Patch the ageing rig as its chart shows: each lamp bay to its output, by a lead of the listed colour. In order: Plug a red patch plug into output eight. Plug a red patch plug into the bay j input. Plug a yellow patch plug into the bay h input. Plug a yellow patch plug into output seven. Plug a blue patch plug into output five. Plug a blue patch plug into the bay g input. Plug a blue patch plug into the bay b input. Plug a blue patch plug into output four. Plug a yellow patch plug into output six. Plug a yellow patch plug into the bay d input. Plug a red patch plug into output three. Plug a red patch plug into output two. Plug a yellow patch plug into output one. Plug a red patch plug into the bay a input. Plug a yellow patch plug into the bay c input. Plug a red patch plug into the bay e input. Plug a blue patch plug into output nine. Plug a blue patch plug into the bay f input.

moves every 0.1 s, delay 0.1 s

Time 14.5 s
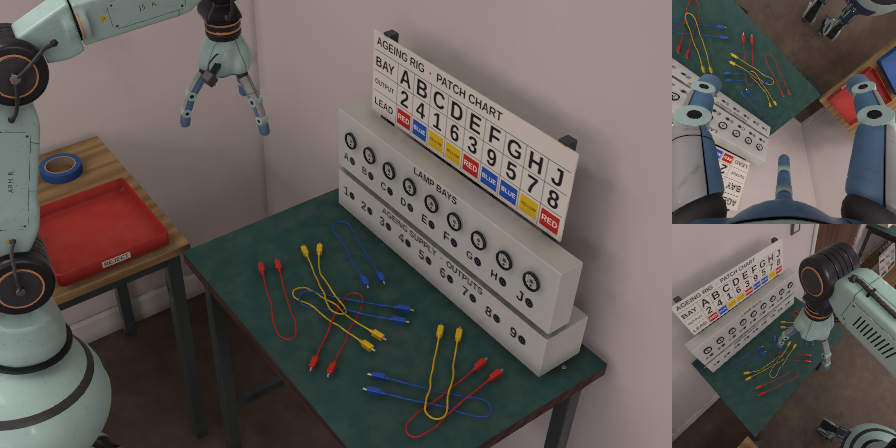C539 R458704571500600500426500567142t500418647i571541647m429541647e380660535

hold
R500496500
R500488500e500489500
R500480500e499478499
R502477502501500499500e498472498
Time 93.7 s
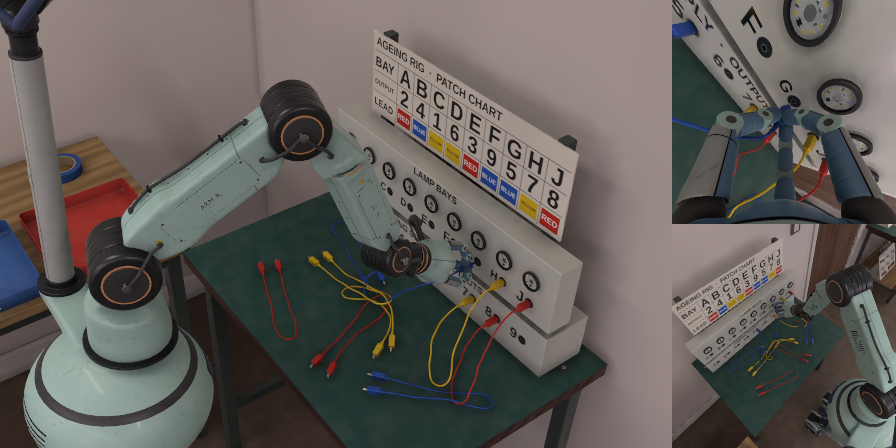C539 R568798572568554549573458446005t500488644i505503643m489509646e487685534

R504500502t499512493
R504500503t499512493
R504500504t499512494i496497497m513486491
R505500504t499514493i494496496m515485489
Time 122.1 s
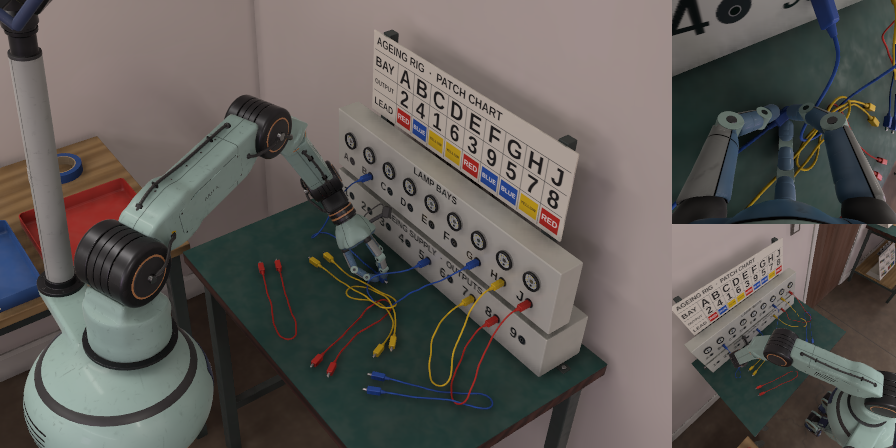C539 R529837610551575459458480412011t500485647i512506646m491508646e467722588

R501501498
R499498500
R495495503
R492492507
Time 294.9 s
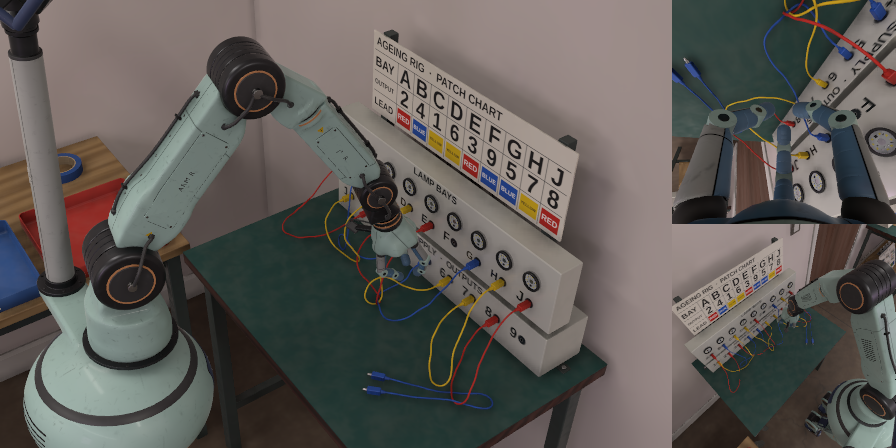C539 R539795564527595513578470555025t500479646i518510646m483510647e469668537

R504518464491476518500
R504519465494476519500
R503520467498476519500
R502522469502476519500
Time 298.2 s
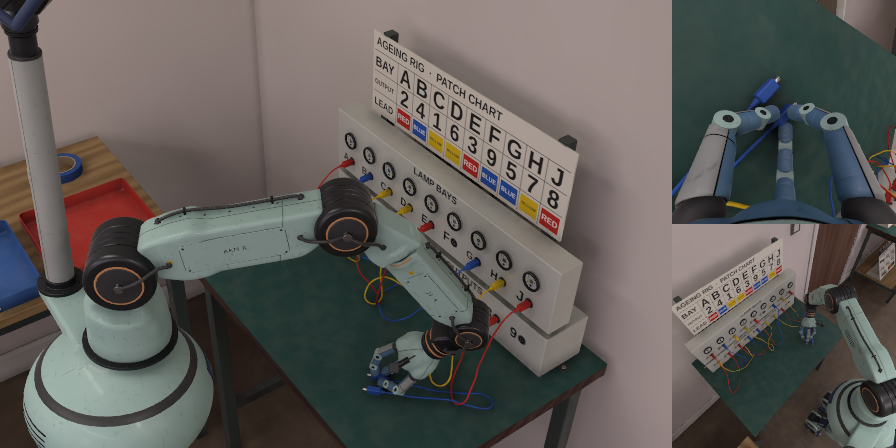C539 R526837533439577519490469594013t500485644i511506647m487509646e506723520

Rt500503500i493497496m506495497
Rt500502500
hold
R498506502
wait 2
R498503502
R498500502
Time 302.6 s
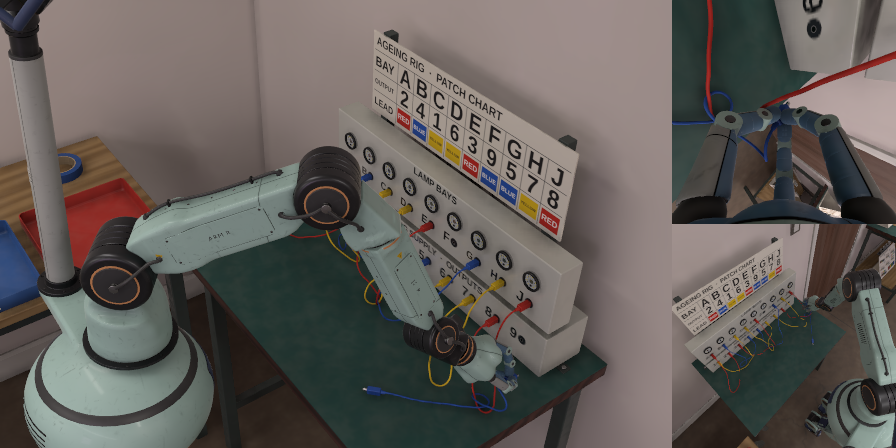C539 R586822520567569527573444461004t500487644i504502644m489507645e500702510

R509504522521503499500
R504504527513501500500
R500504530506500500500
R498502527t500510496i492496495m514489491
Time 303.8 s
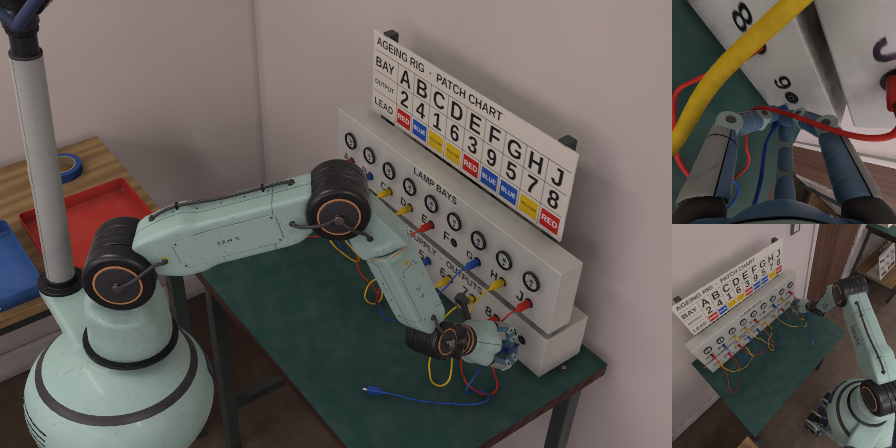C539 R589824540570557544570459442003t500487645i502501642m490508645e503711516

R499501500506498491500
R498502500507498490500t500511495i492496495m514489492
R499501500506498491500t500512494i490495494m516488490
R499501499504499494500t500514493i488494492m518487488
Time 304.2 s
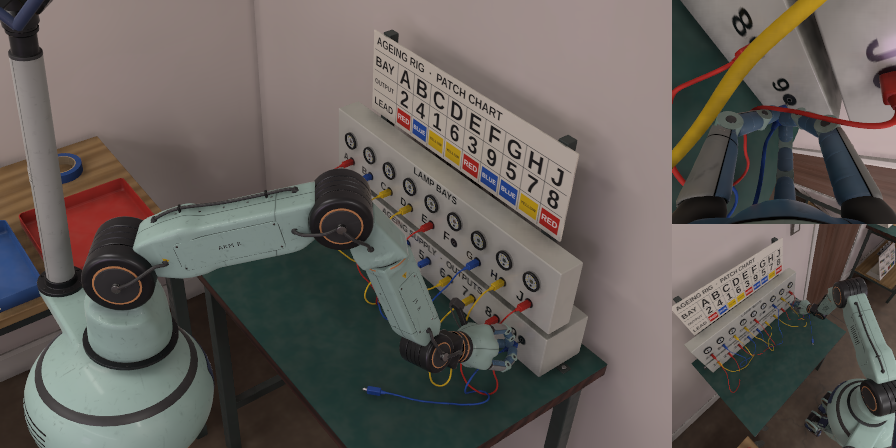C539 R589823540574546549567456440003t500487645i502501642m490508645e505715514

Rt500510495i493496495m513490491
hold
hold
R502500502
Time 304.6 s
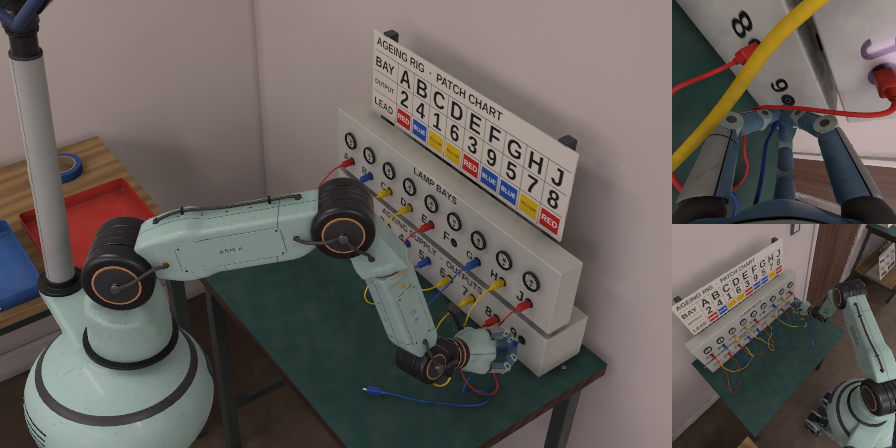C539 R589824540576541551565455439003t500487645i502501642m490508646e506718513

R503500503500500499500
R503500503
R503500503
R504500503
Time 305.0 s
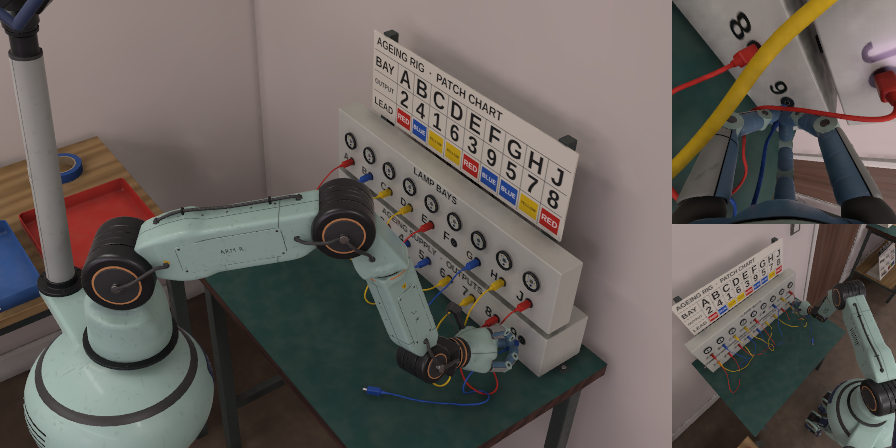C539 R590824541576540551565454440003t500487645i502501642m490508646e506719513

R504501502
R504501503t500512494i491496494m515488490
R504501503t500514493i489494493m517487489
R504501503t500515492i488493491m519486487
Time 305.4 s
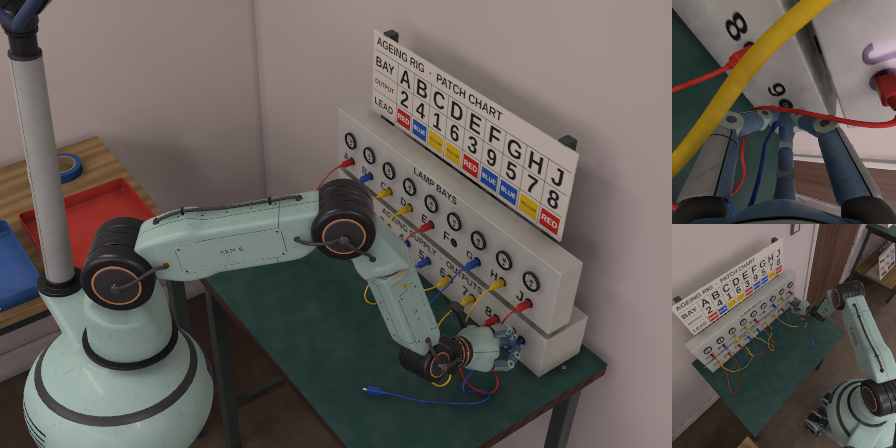C539 R591824542576540551565454439002t500487645i502500642m491509645e506719514

R505501504
hold
hold
R503501502
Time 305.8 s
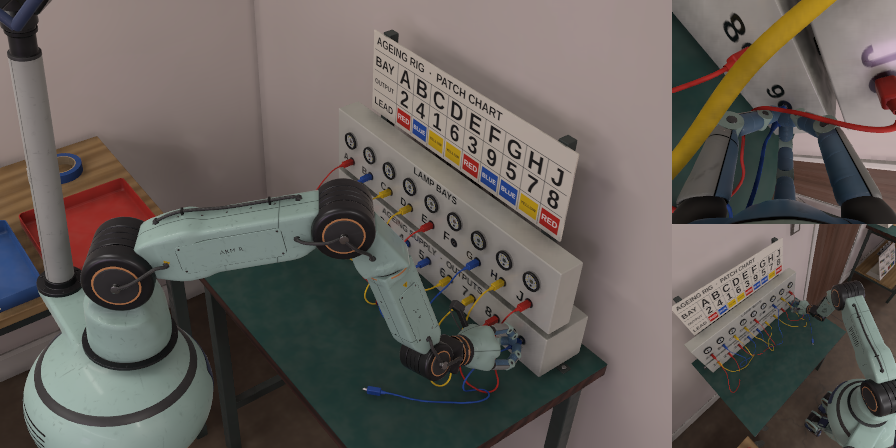C539 R591823542576540551565454439002t500487645i501500641m490508646e506719514

R502501501
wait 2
Rt500513493i490495493m517487488
Rt500506497i500501499m508493495
Rt500497500i511507504m497499500
Rt500494501i515509505m493501501
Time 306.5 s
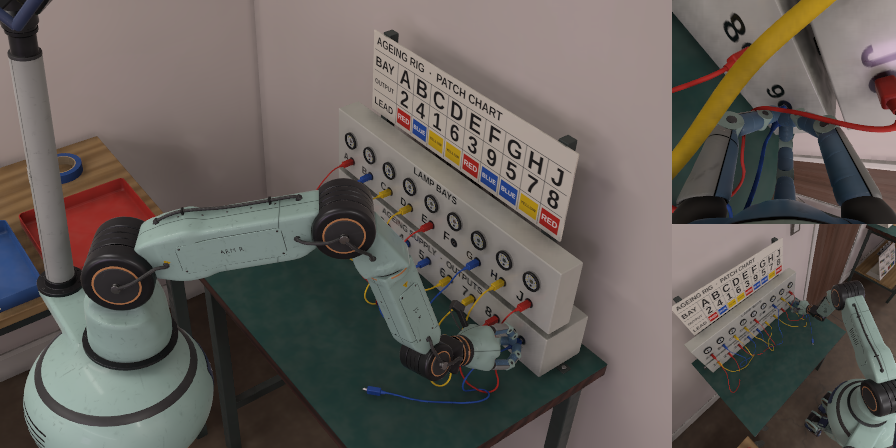C539 R591823542576540551565454439002t500487645i502500641m490509646e506719514

Rt500494501i515509505m492501501
Rt500495501i508505502m494501501
R498501499i503502501m498500500
R497500498
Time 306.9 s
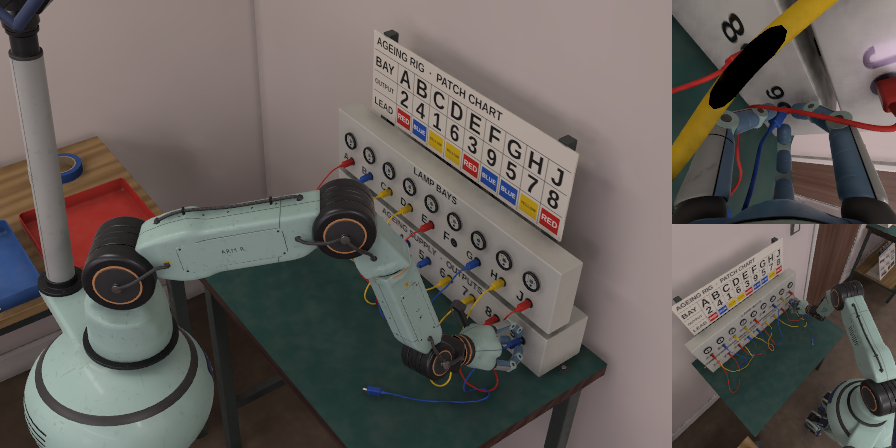C539 R592824543576540551565454439022t500481646i516509646m483510647e506720514

R498500498t500498501m501500500
R499500499t500502500i497498499m504498499
Rt500506497i492495496m508496496
Rt500510496i488493494m511494494
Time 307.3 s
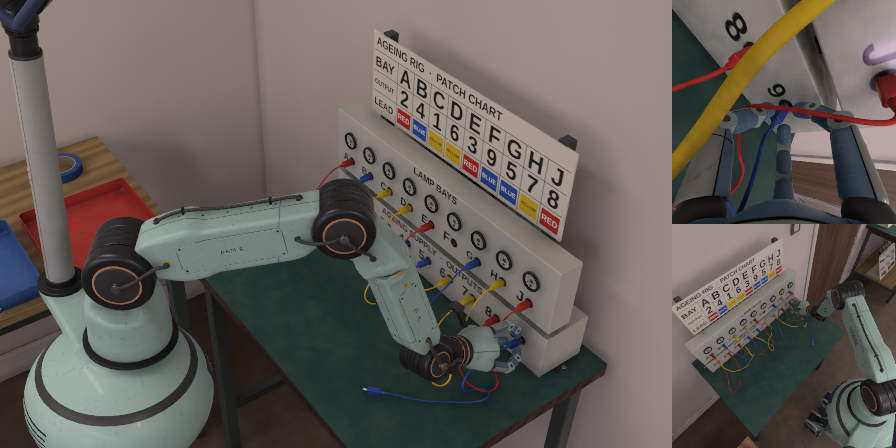C539 R591824542576540551565454439022t500480647i517510647m484509646e506719514

Rt500506498i493496497m506497497
Rt500498501i504502502m497501501
Rm497500502
R502501501500500501500t500498501i506503503
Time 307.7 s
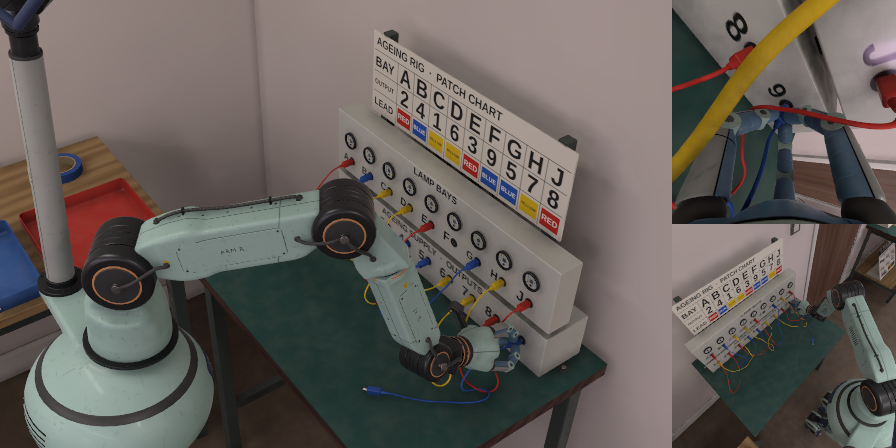C539 R591824542576540551565454439010t500485645i508505643m489508644e506719514

R504504501498500503500
R504504501498500503500t500504499i496498499m505497498
R502502501t500510496i488494494m512493494
Rt500511495i486492492m513492492
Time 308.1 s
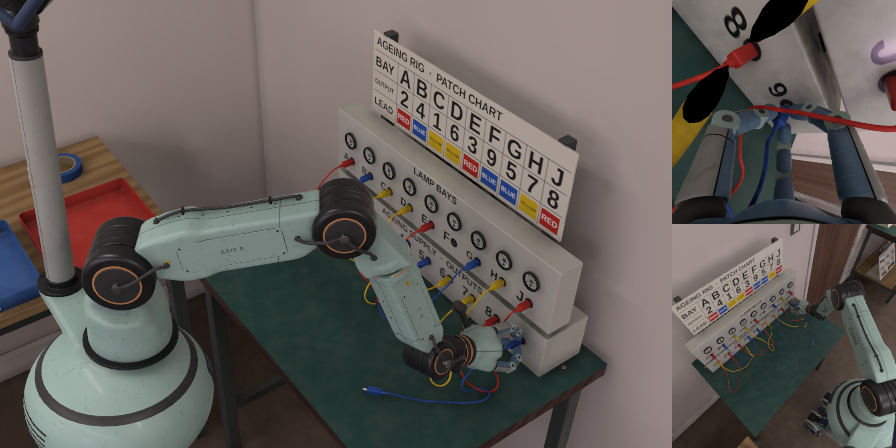C539 R592825542575543550566455440015t500484646i513507645m487508645e506719514

Rt500507497i493496496m509494495
Rt500509496i492495495m511492494
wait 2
R500501501500502500500t500513494i487492492m516490490
R500502502500504500500t500514493i486492491m517489489
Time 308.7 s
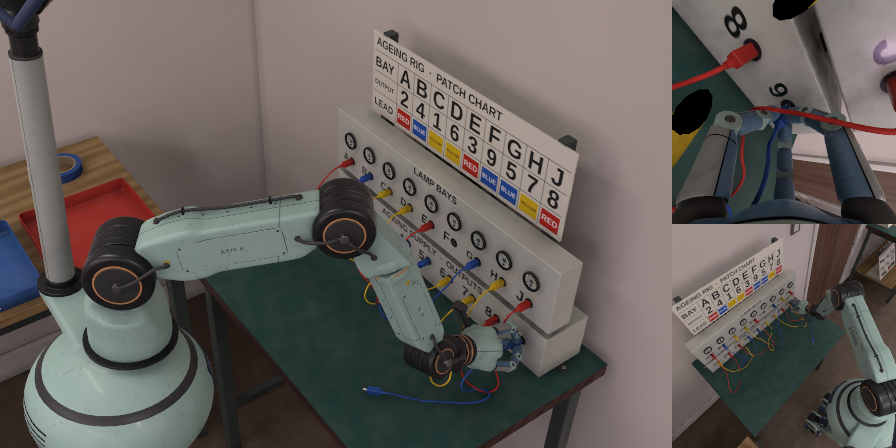C539 R592825542575543550566455440008t500486645i508505643m489508645e506719514

R501502502t500515492i484491489m518488487
R503501503t500517491i482489487m521486485
R504502503t500519489i479488484m523485482
R505502504t500520488i479487483m524484481
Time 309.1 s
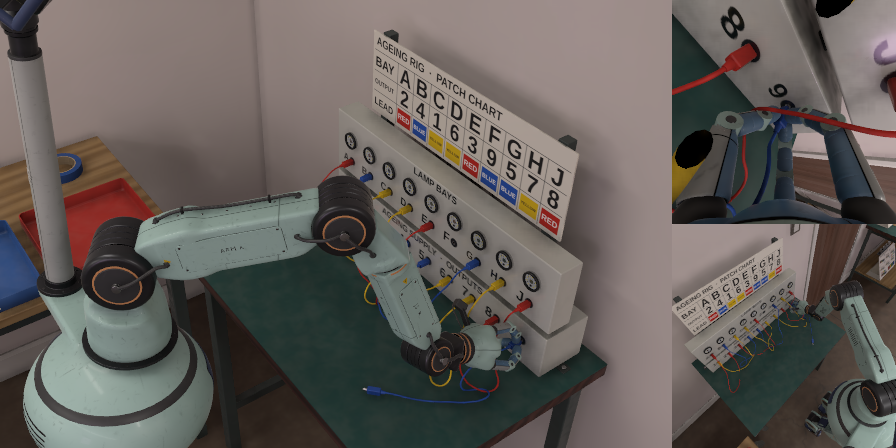C539 R592825543576543548564455438007t500487645i507505643m490508645e506719516

R506502504i479487484
R506502504
R506502505
R507503505
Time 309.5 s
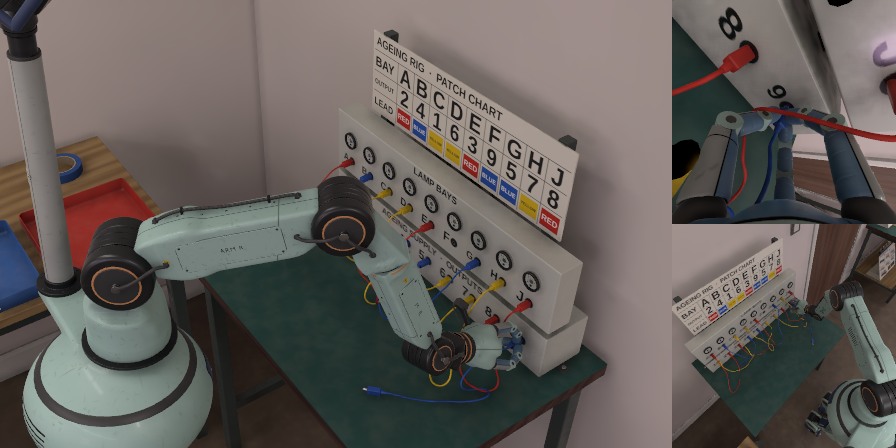C539 R592825543576543548564455438006t500488645i507505643m490508645e506719516

R507503505
R507503505
R506503504
hold
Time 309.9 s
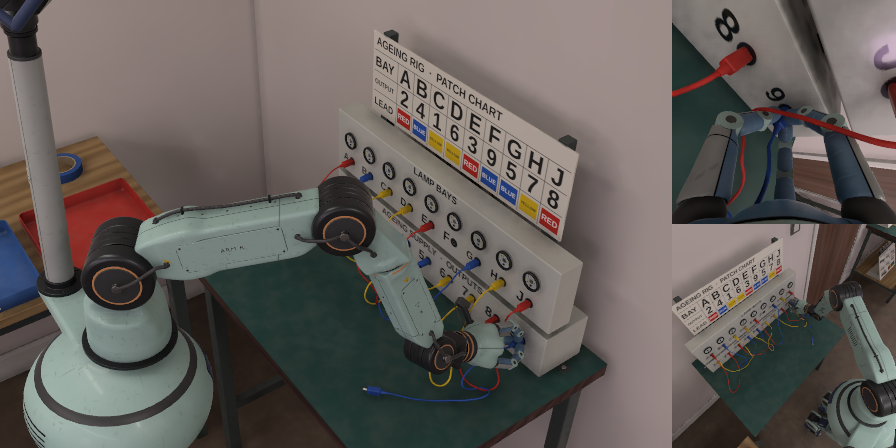C539 R593825543576543548564455438006t500488645i506505642m490508645e506720516

R502503501
R498502499
R499502500
R501502501499501501500
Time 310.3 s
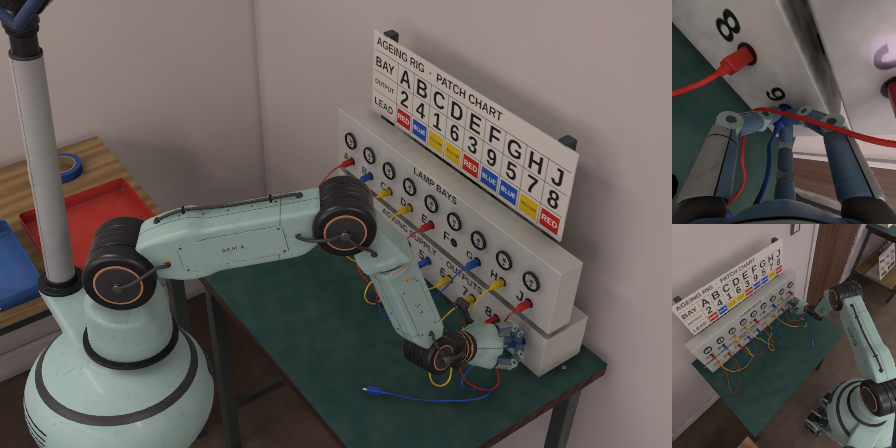C539 R593825543577543548564455438006t500488645i506505643m490508645e506720516

R502502501
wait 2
Rt500517490i482489486m522485484
Rt500508496i492495495m511491493
Rt500497501i505502502m498498500
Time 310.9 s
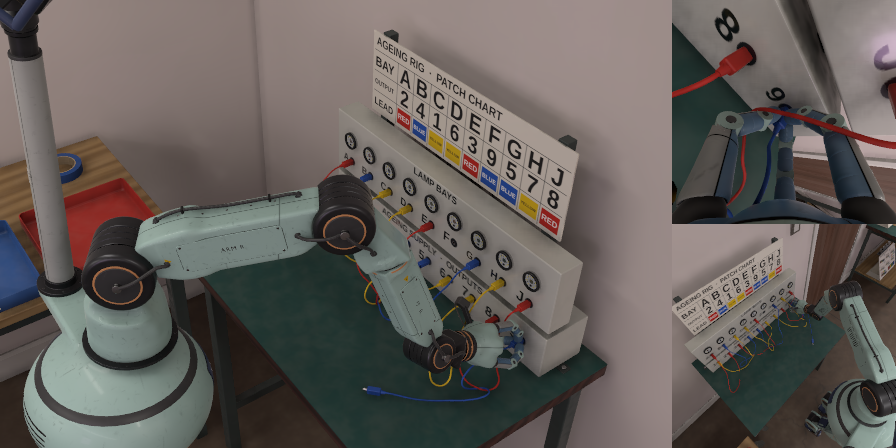C539 R593825543577544547564455438006t500488645i506505643m490508645e506719516

Rt500494502i510505504m494501502
R501502501500500500500t500494502i511505504m493501502
R501501501t500495502m493501502
R500500500t500496501i503501501m497501501
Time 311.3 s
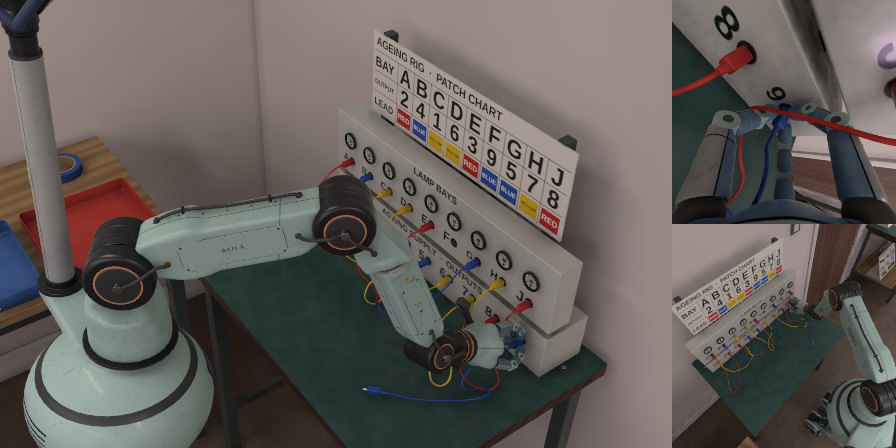C539 R593825543577544547564455438018t500483646i514508646m485509646e506720517

R499500499i503501501m500501500
R498500499
Rm501500499
hold
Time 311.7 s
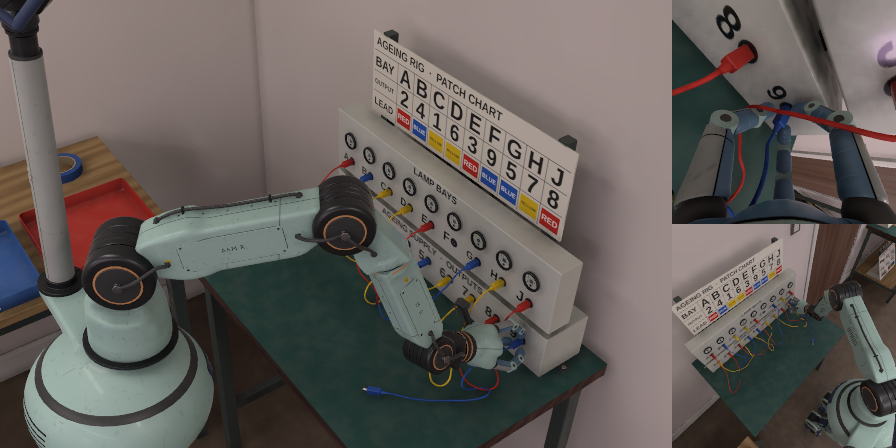C539 R593825543577544547564455438023t500480647i517509647m483510647e506719516

Rt500499500i499500500
hold
R495500495t500498500i501501500m499501500
R485498487
R477496481
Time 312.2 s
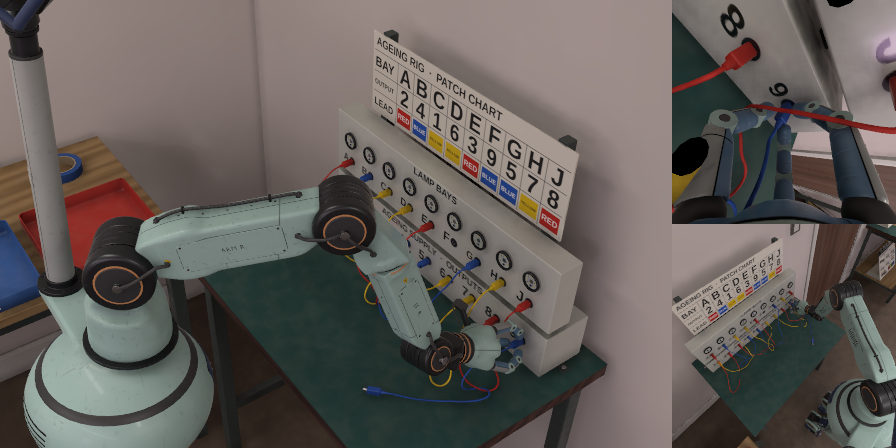C539 R591825541577544547564455438024t500479647i517510647m483510646e506719516

R475495479
R478496481496499501500
R482497486488498502500t500501500
R482497488481497503500
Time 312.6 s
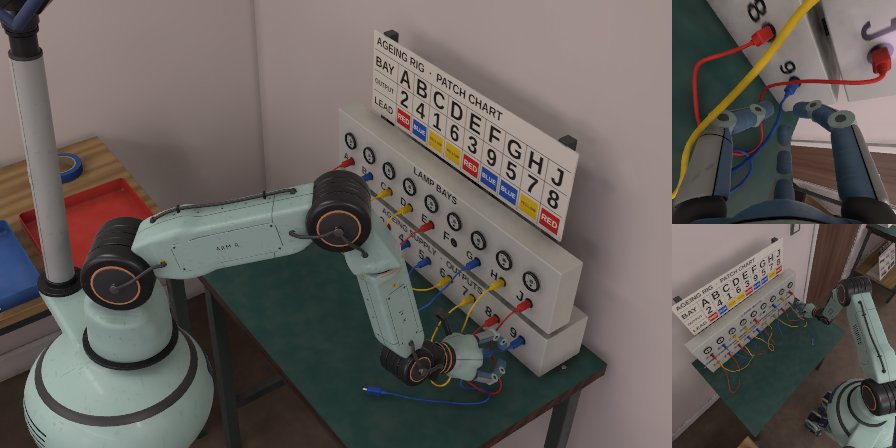C539 R581823533576547545565453440026t500478647i518510647m483510646e504713511

R481496488476495504500
R480496487473494505500t500501500
R478496486472492506500
R476496486472490507500
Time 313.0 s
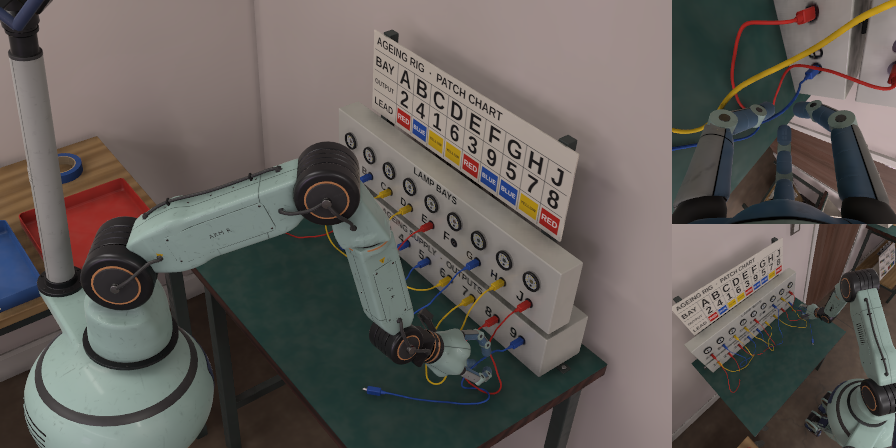C539 R572822527570565531572439466025t500479647i518510647m483511646e499701513

R476495486472488509500
R476495487474486511500
R475496487475485512500
R476496487476484513500
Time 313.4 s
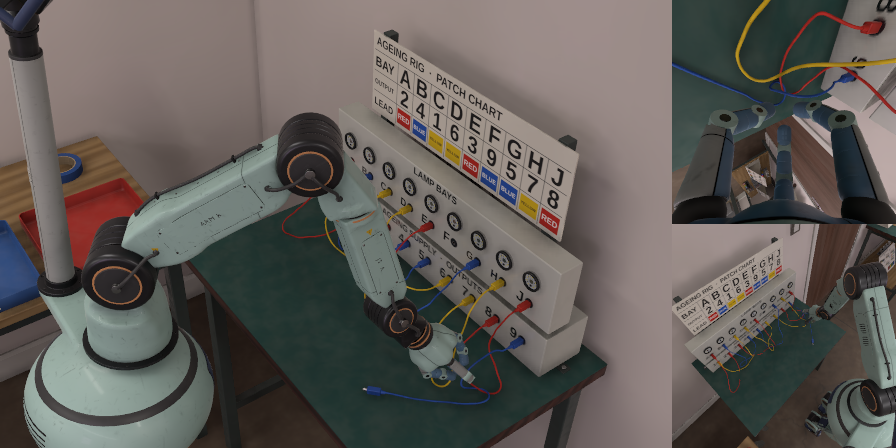C539 R561821521555582513582444506025t500480647i518511647m483511646e493689516

R476496488478483514500
R477496489481483515500
R479496491484484515500
R481497492487484515500
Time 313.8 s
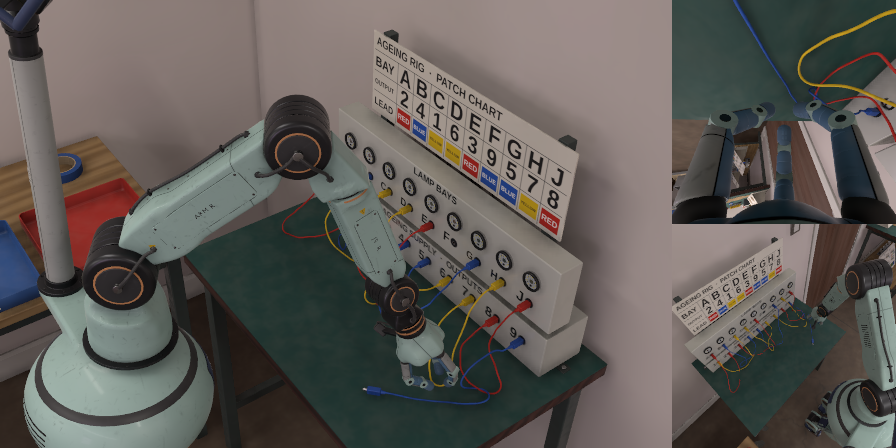C539 R550819515536593498585468541025t500480647i518511647m483511646e488683518

R480497492489482517500
R478497492491481520500
R477497493493479522500
R478498495496478523500
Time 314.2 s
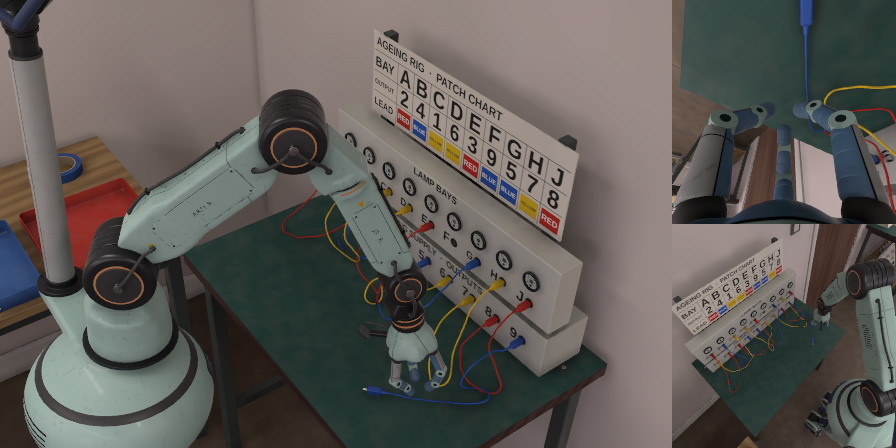C539 R540818511512599490575497566025t500480647i518511647m483511646e487681519

R479500497499478523500
R482501499503479523500
R486503502507479523500
R490505505510479522500
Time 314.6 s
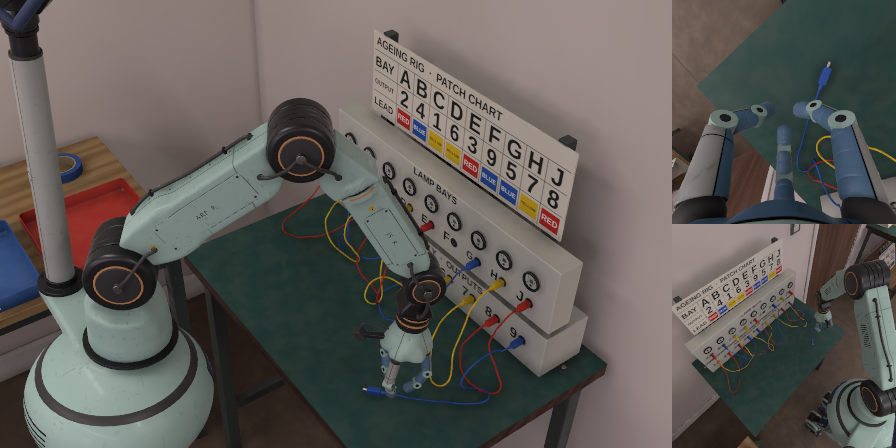C539 R530818510482598491546517587025t500480647i518511647m483511646e489684518

R495507508512479519500
R499508512515479518500
R504510514518480516500
R508511514520481514500
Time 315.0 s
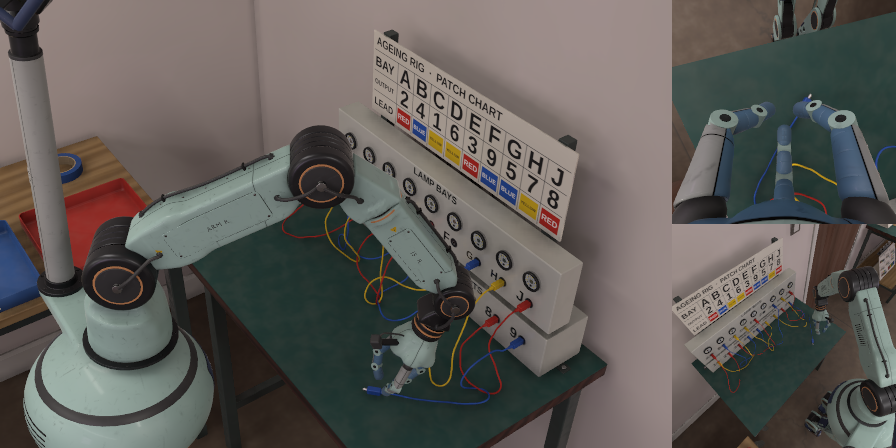C539 R527820515456590500512506599025t500480647i518511647m483511646e497696517

R509511514520483512500
R509511513519484509500
R506512511517487506500
R501514510513491504500
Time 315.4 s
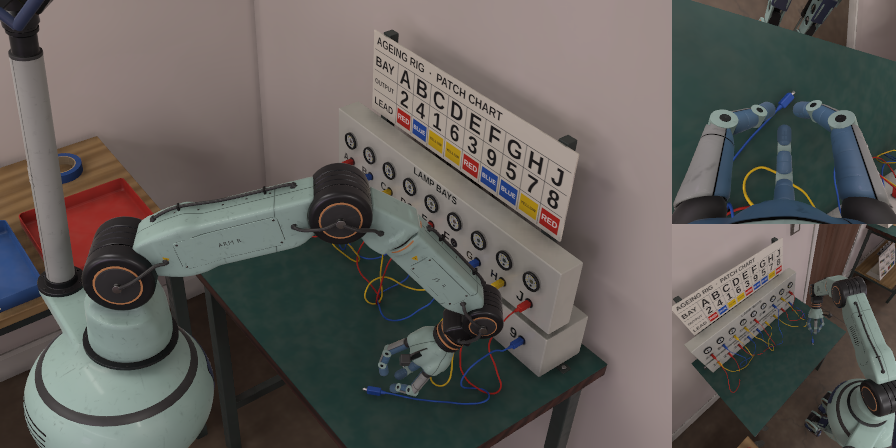C539 R531825521441580511488477597025t500480647i518511647m483511646e504713516

R499510506507495502500
R499504502503499501500
hold
hold
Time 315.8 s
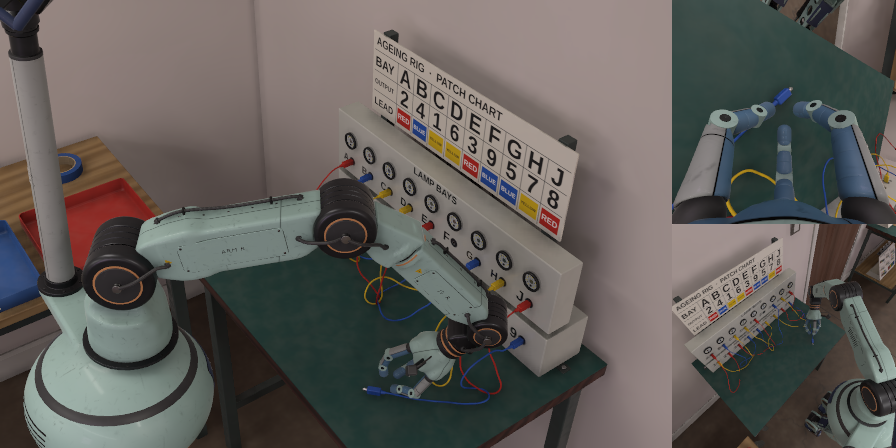C539 R531828523437576515483468593025t500480647i518511647m483511646e506720516

R492511500
R483522501
R482521502
R485515503499501499500
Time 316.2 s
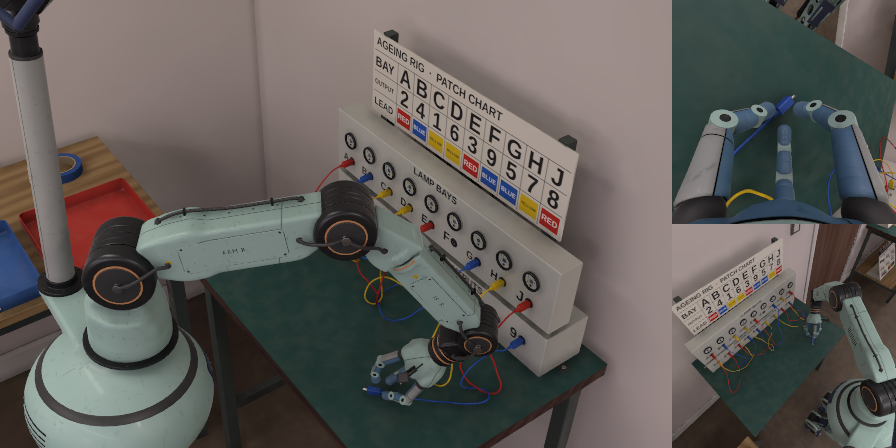C539 R526834523437576515483468593025t500480647i518511647m483511646e506722516

R490510502
R495508502500500500500
R496509502t500497501
R497509502t500501502i495497500m502497501
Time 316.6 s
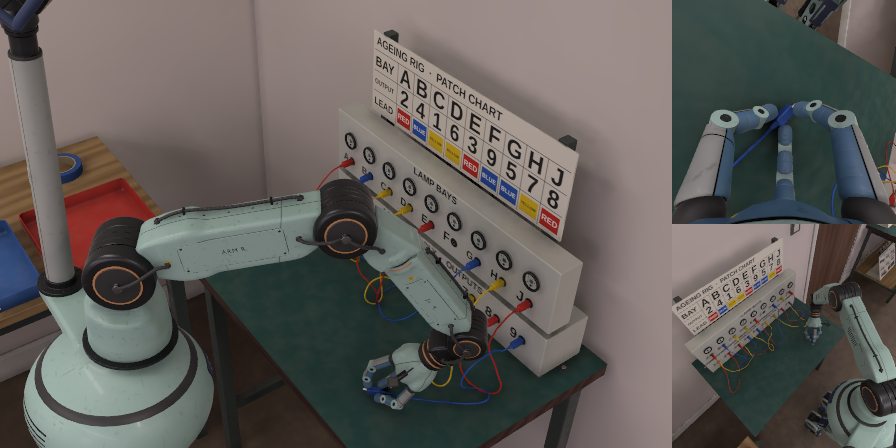C539 R523837524438577515483469594022t500483645i518511647m484511646e506721516

hold
Ri495497500m501496501
Rt500501502i495497499m502495500
Rt500501502i495497500m502495500
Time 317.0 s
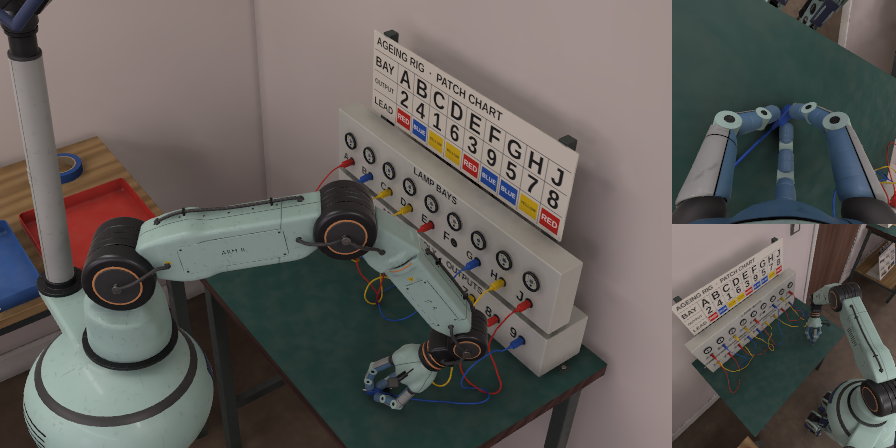C539 R523837523438577514483469594014t500486645i513508647m487511646e506722516

Rt500496502i495497500m498498500
Rt500498501i498499499m501496499
Rt500502499i494497496m505494497
Ri493497496m506494497
hold
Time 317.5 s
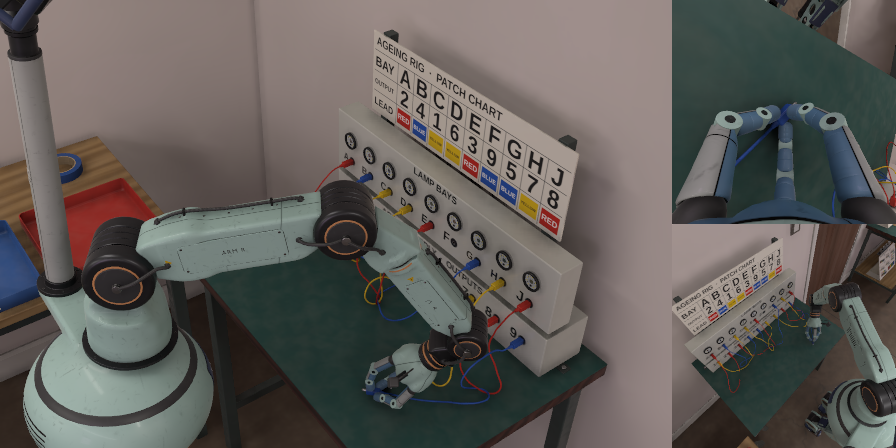C539 R523837524438577514483469594012t500487645i511506647m488509646e506722516

hold
R497504503
R497501503
R498496502t500503499i492497496m506495496
R498491501t500505498m507495496
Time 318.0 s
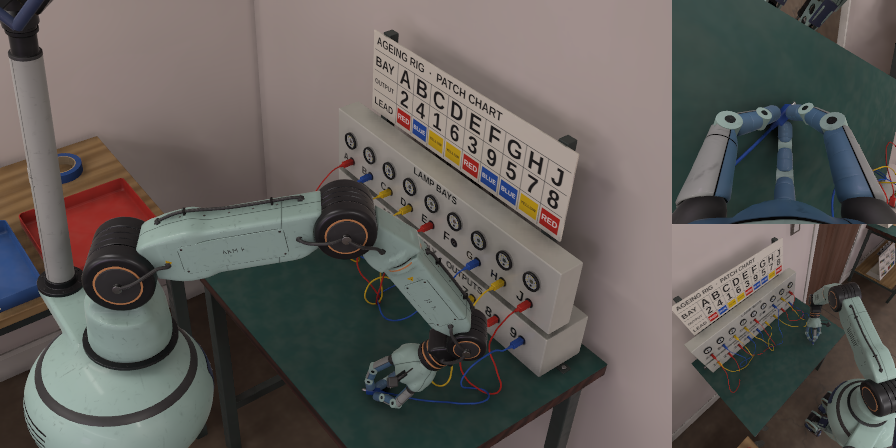C539 R523837524438577515483469593010t500486645i510505646m488508646e506721516

R499485500t500507497i497498498m508494495
R500483500t500505498i502500501m506494497
R500489500
Rt500505498
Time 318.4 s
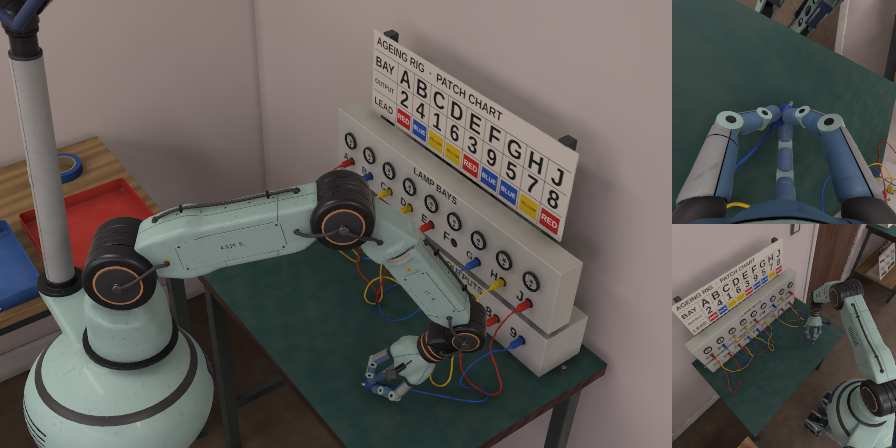C539 R522831524438577515483468593007t500487645i506504644m489509646e505716517

Rm505493496
hold
R500498500t500507497i498499500m507492495
R500489500498502499500t500510495i494496497m511489492
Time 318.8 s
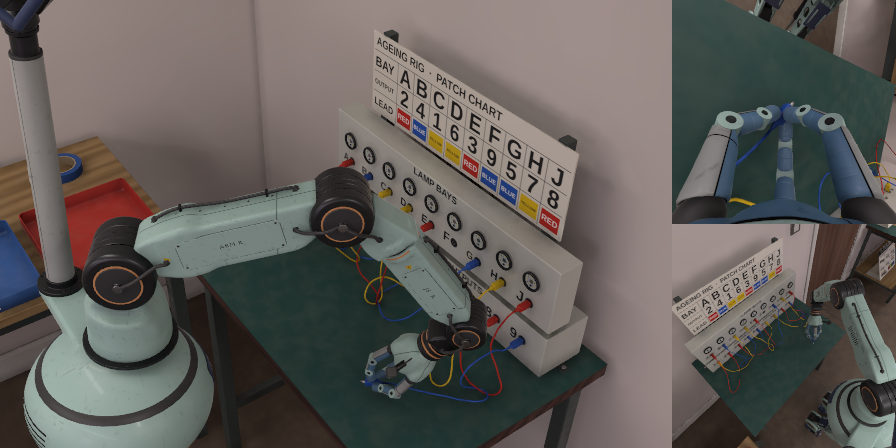C539 R522831524438577515484468593008t500486645i508504644m489509646e505716516

R500481500495505497500t500511494i493495496m512488491
R499480503490509494500t499512494m513487491
R500483506485513492500t499512494i495497497
R501483509483516489500t499513493i494496496m515486489
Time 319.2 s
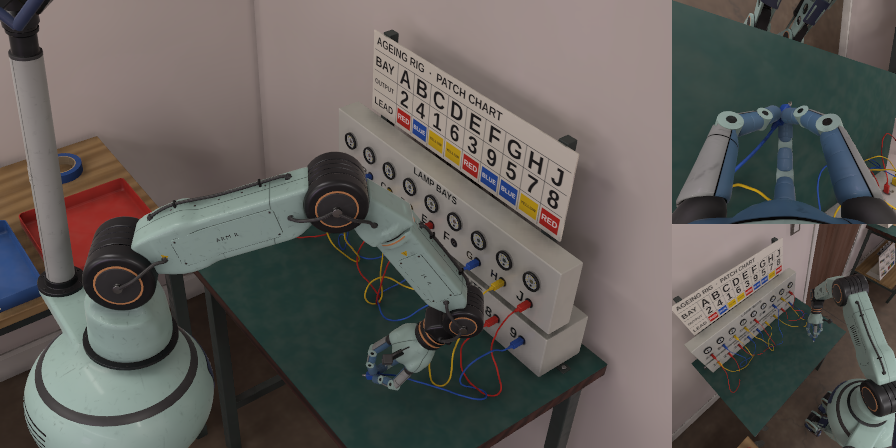C539 R522824525443581513490477597005t500487645i505502644m489508646e502707518

R502483513483519485500t499515492i492495495m517484487
R503483517484520483500t499516491i490494494m518483486
R504483521486522482500t499515492i493496496m516484487
R506484524489523481500t499516490i492495495m518482485
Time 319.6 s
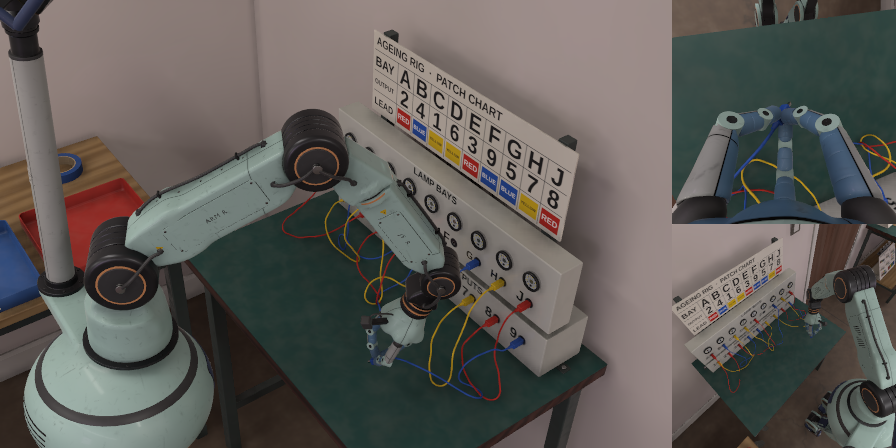C539 R524817530463593504515501599004t500488645i505501643m489508646e493690524

R506484525492524480500t499514492i495497497m515483488
R507485526496525480500t499512493i499499500m512485490
R507487526500524481500t499512493
R508488527503525481500t499513493i500500501
